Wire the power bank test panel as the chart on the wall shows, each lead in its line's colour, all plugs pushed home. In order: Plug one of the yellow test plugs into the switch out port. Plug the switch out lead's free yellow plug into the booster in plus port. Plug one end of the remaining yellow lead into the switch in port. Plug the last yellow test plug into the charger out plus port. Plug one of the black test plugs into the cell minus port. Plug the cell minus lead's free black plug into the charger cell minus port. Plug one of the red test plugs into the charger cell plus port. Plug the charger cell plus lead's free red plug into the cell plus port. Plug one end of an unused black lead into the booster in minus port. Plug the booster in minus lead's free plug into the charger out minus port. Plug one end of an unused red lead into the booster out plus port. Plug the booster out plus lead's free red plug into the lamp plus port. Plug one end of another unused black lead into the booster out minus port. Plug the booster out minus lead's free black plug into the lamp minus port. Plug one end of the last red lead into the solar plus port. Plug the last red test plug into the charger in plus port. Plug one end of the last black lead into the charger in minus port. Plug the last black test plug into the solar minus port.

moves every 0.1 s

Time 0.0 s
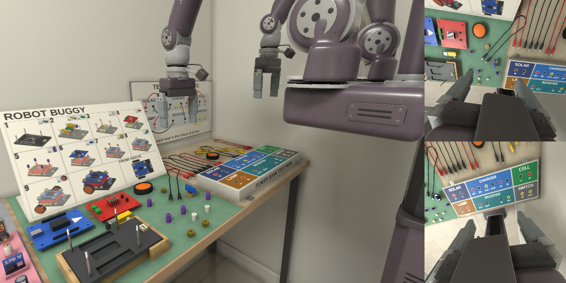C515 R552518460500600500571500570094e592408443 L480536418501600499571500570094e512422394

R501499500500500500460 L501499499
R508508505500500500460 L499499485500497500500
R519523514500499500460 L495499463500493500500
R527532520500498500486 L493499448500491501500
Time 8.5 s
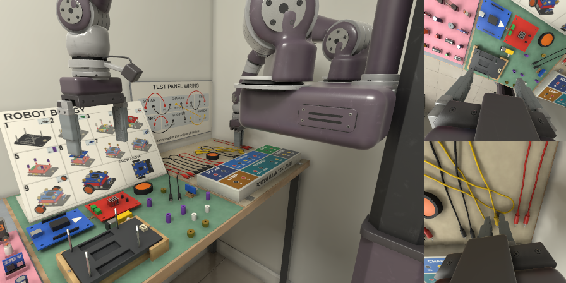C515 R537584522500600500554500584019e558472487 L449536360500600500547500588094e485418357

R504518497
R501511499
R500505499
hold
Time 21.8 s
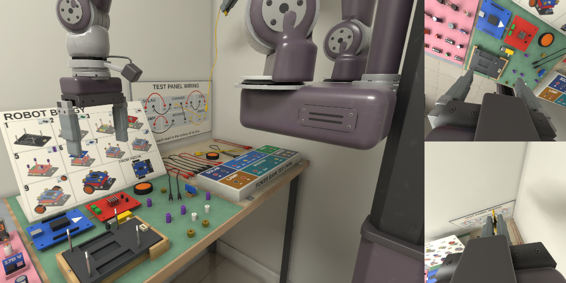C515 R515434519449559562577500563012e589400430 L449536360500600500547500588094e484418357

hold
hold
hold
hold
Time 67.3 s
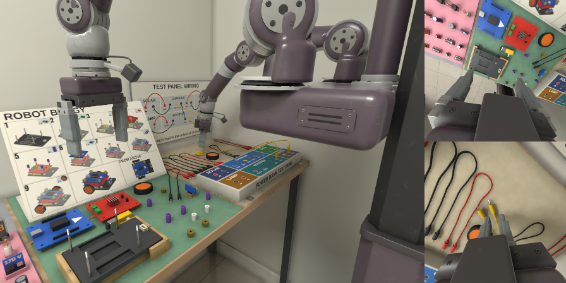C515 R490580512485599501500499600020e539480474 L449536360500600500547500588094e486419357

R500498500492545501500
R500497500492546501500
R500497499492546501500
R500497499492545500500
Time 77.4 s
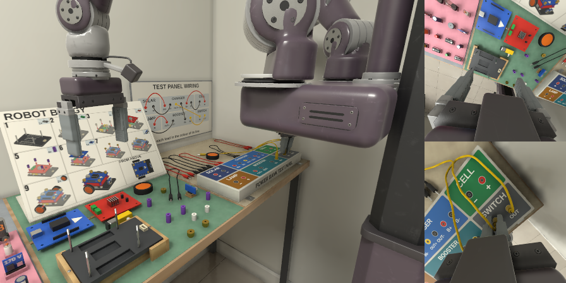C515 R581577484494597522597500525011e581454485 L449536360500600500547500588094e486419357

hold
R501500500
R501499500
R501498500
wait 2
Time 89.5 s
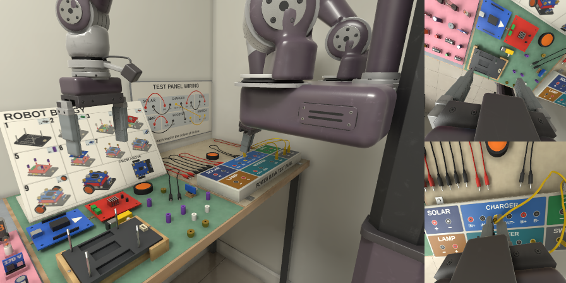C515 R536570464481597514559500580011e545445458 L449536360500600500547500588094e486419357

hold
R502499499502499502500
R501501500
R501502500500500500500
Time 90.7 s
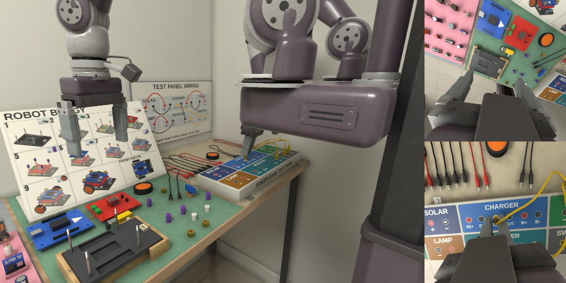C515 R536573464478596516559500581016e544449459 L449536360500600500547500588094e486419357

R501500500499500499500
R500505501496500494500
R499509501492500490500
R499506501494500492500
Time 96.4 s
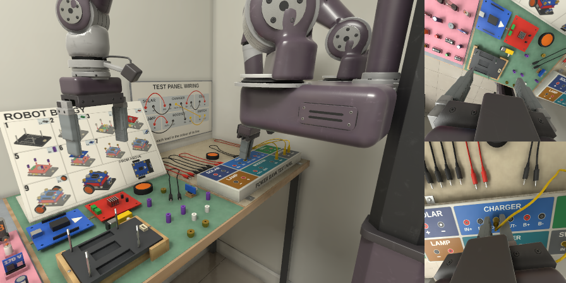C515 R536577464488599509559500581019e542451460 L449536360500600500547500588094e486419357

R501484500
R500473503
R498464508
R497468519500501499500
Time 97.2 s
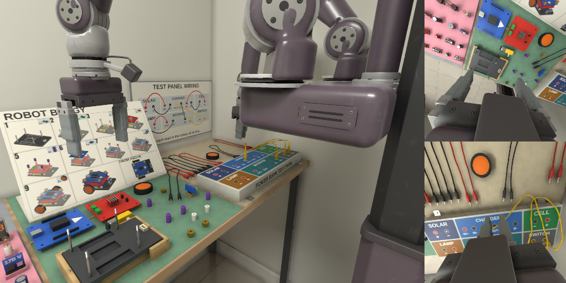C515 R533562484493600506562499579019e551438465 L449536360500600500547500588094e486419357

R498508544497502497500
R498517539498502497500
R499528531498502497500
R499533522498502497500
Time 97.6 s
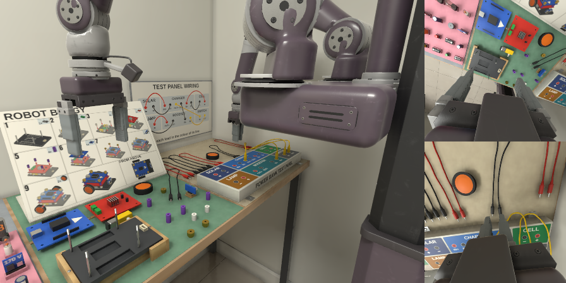C515 R532571500498600501564500577019e552449475 L449536360500600500547500588094e487419357

R499529515498502498500
R500520509
R501509504
R501502500501500500500
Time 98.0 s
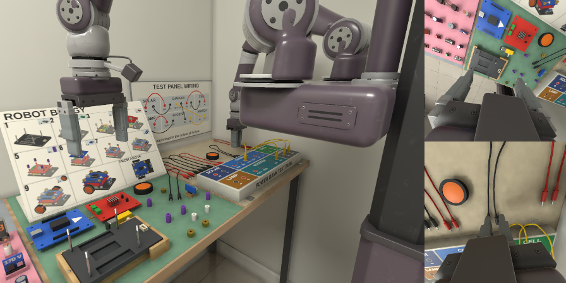C515 R531578503500600500565500576019e551459479 L449536360500600500547500588094e487419357

hold
hold
hold
R507514496500502500497
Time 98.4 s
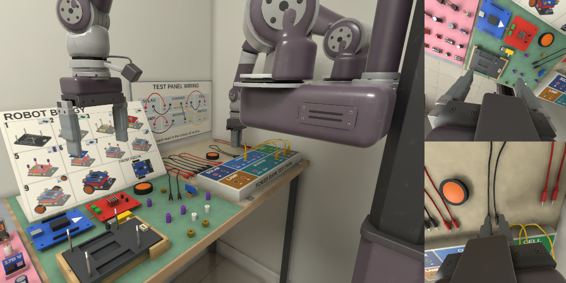C515 R531578503500600500565500576019e551459479 L449536360500600500547500588094e487419357

R512526492500503500496
R510526494
R504517498
R501510499500500500500
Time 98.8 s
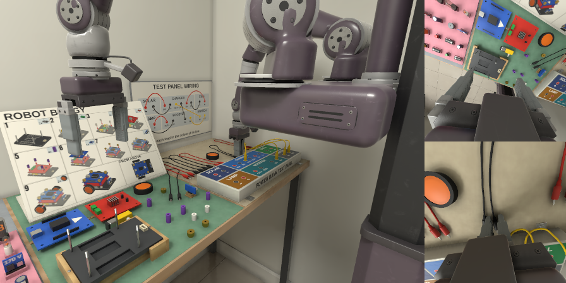C515 R534588501500600500567500574015e551467480 L449536360500600500547500588094e487419357

hold
hold
R501500500500500500497
R501500500
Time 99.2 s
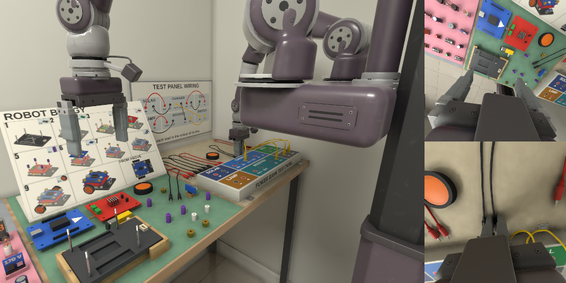C515 R534589501500600500567500574012e551468480 L449536360500600500547500588094e487419357

R501499500500500500497
hold
hold
R501496499
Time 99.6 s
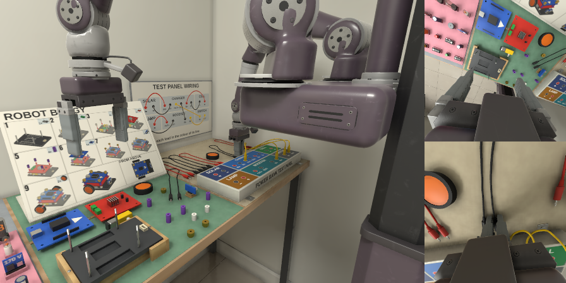C515 R534589501500600500567500574011e551468480 L449536360500600500547500588094e487419357

R501492499
hold
hold
hold
hold
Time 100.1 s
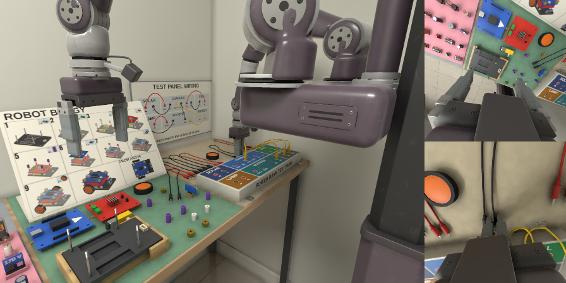C515 R534587501500600500567500574011e551466480 L449536360500600500547500588094e487419357

R490491510501501501500
R482484523
R488484535503502502500
R501489542504504503500
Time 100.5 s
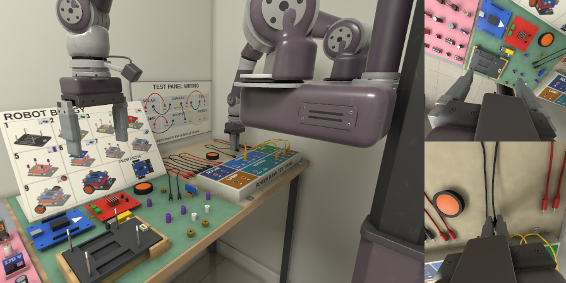C515 R529582510499600502568499573011e551465481 L449536360500600500547500588094e487419357

R511490545505505503500
R517491542506505503500
R525491523506505503500
R533493501506504503500
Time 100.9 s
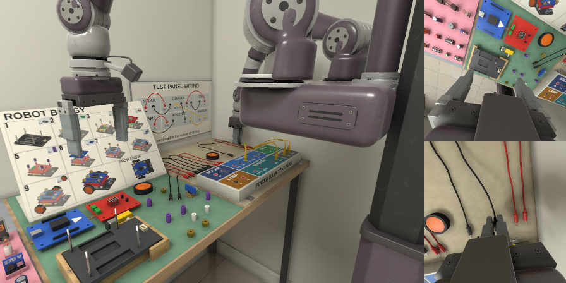C515 R536579526495599509573497568011e559465486 L449536361500600500547500588094e487419357

R537498483506504503500
R535505475505505503500
R526508479504504502500
R516507487503502501500
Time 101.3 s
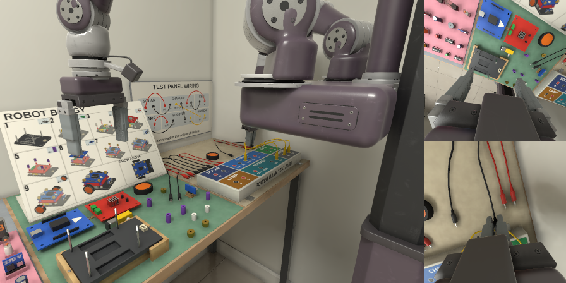C515 R549580518491598518578495563011e565459486 L450536360500600500547500588094e487419357

R511502491
R508496493
R506492494
R506491493
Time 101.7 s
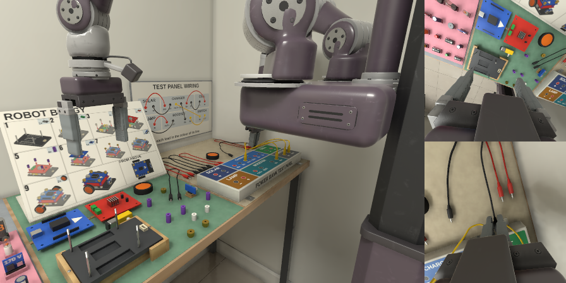C515 R552580515491598519578495562011e566457486 L449536361500600500547500588094e486419357

R507491492
R508492490
R508493489
R509494489498501499509
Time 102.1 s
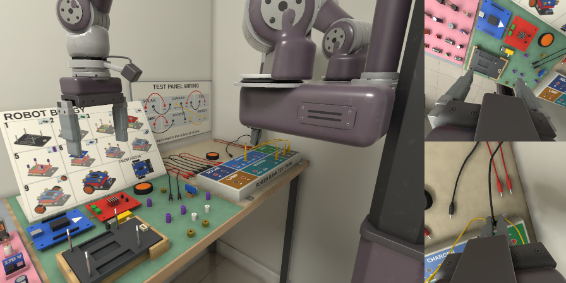C515 R554576512491598520578495562012e568454484 L449536360500600500547500588094e487419357

R506495494
R504495496499500499500
R501487500
R502480500500501500500
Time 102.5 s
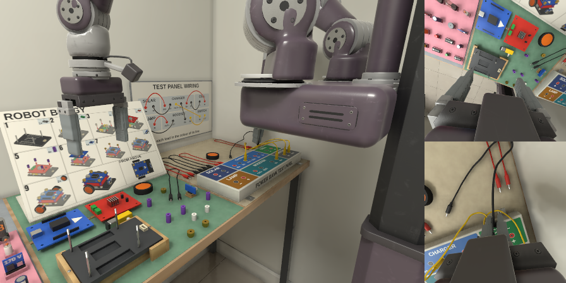C515 R556573511492598519578495562012e568450483 L449536360500600500547500588094e486419357

R515482495500509501500
R527489491499517502500
R525499492498521503500e513497505 Le501500500
R515507497498520504500
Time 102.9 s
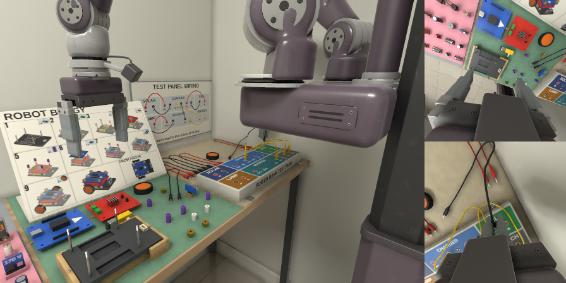C515 R564568508493598519590498545012e573445483 L450536360500600500547500588094e487419357

R506507500499513502500
hold
R500499499501501500500
hold
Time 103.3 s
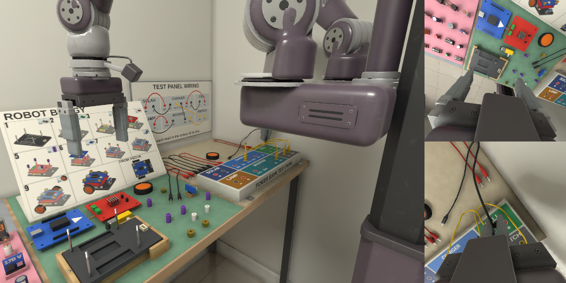C515 R565570509493598519594500534012e574447484 L449536361500600500547500588094e487419357

hold
hold
R501501498504498502490
R501502497508497504500
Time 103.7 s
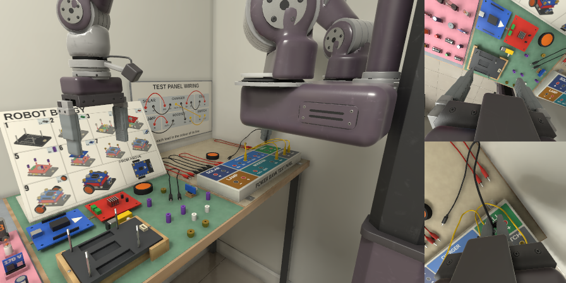C515 R565571508492597522594500535011e574447484 L449536361500600500547500588094e487419357

R501502496511497505500
R501501495511497504500
R501501490507498503500
R499500485502499501500
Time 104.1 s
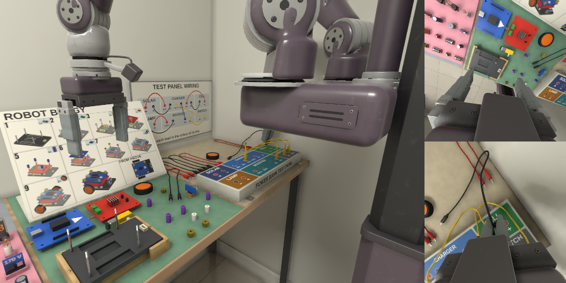C515 R565572506486593534592500538011e575449483 L449536360500600500547500588094e487419357

R498500481
R498499482
R500499486
R500499492
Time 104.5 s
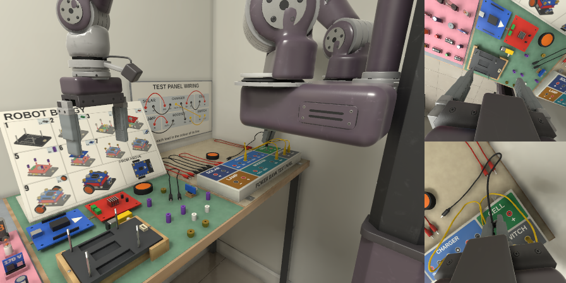C515 R564572499486593534592500539011e572449481 L449536360500600500547500588094e487419357

R501500497
hold
R501501500
R500502499
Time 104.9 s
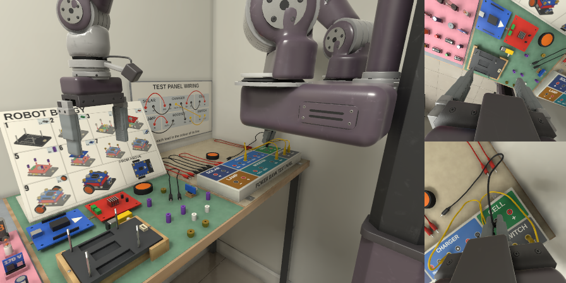C515 R564572498486593534592500539011e572450481 L449536360500600500547500588094e487419357

R500503499
R501504499
R501503499
hold
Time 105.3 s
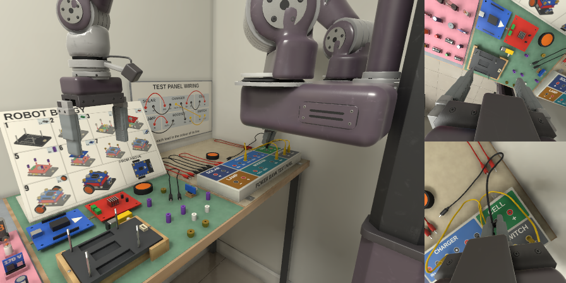C515 R564573499486593535592500539011e571451482 L449536360500600500547500588094e487419357

hold
hold
R501504499
R501508499
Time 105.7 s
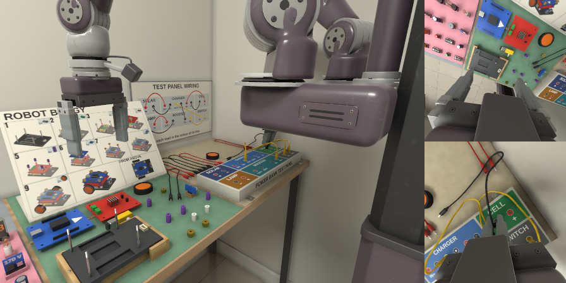C515 R564574499486593534592500539011e571452482 L449536360500600500547500588094e487419357

R501512499
R501514498
R500513498
hold
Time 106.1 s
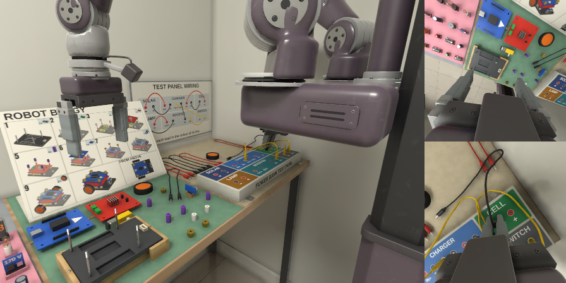C515 R564576499486592535592500538011e571455483 L450536360500600500547500588094e486419357

R500506499
R500503499
R500502499
hold
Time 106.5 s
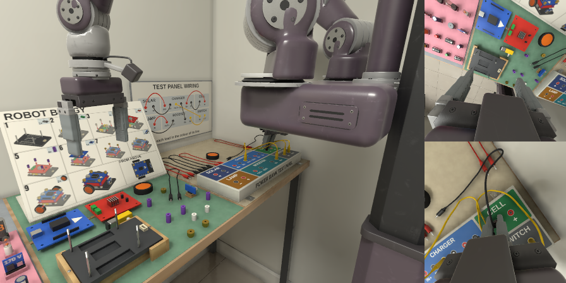C515 R564576499486593535592500539011e571454482 L449536360500600500547500588094e487420357

hold
R501500499
R501499500
R501498500
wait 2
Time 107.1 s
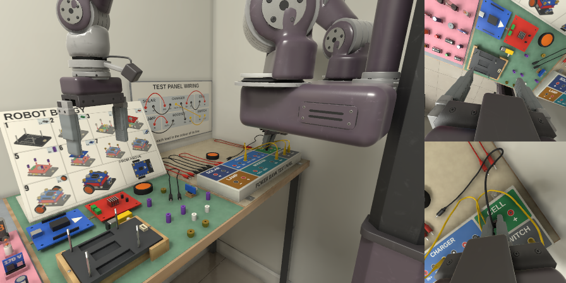C515 R564576499486593534592500539011e571454483 L449536361500600500547500588094e487419357

R500498499500500500510
R500498499500500500508
hold
hold
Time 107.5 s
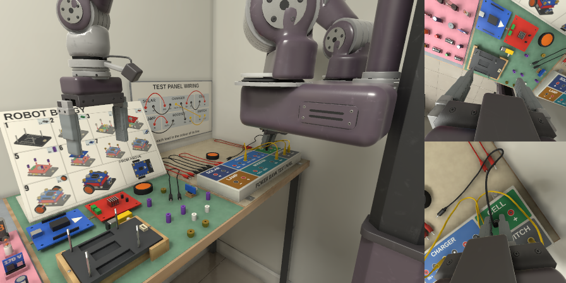C515 R564576498486593534592500539019e571454482 L449536360500600500547500588094e487419357

R501494500
R501484500
R498473500500500501500
R492464501499501501500
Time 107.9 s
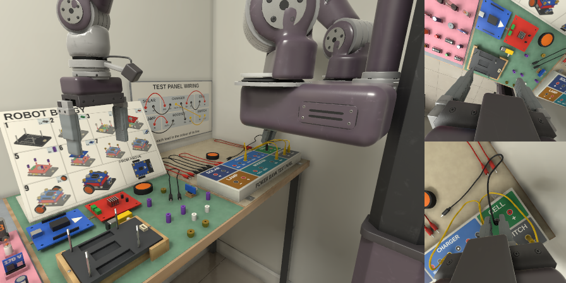C515 R564570499485593534592501539019e572447480 L449536361500600500547500588094e487419357

R480468501495507503500
R466482500490517505500
R457494499486524506500
R454500498485527505500e485499494 Le496498500
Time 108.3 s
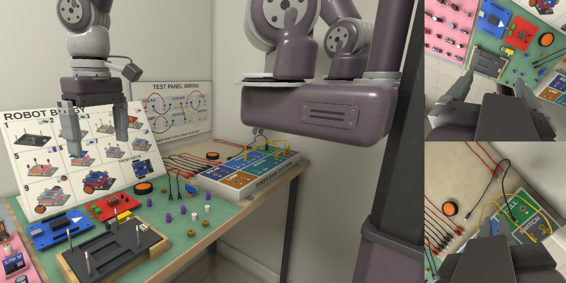C515 R551561499486596525598510517019e565438474 L449536360500600500547500588094e487419357

R456504497485527503500
R458509497487528500500
R462518496488528498500
R468529495489528497500
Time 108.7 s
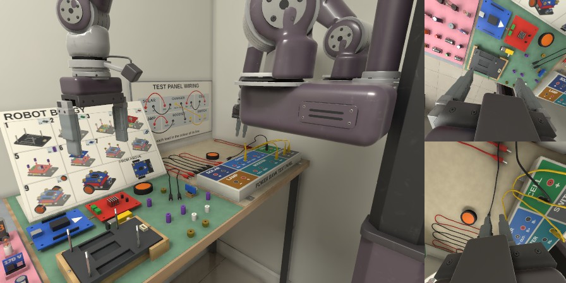C515 R533565498493599510596510475019e554444472 L449536360500600500547500588094e486419357

R477533497491526497500
R485530498493523497500
R492520498495516498500
R497509499498508499500
